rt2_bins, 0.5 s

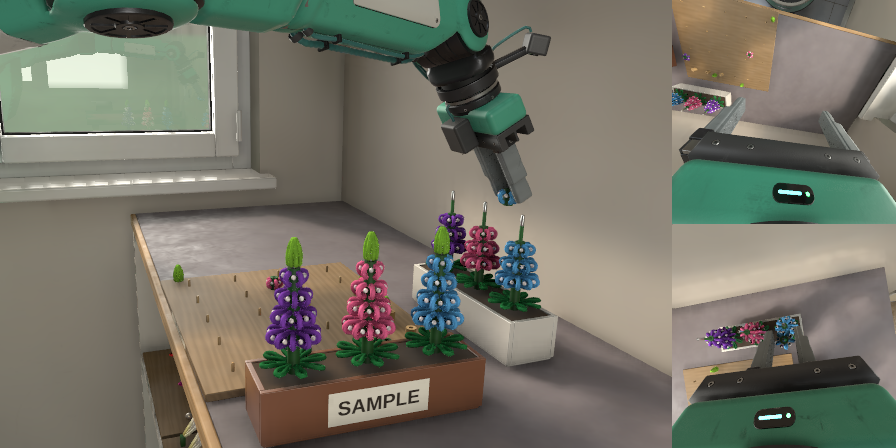R 807 -390 218, 50 -2 -87, -3 -100 0, 29. L 626 61 431, 0 0 -100, 0 100 0, 110. Base. Camera 315 -996 358, 38 89 -25, 92 -39 2

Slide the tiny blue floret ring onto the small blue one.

0 147 128 125 128 128 128 254 128 128 128 128 128 128 0 128 128 128
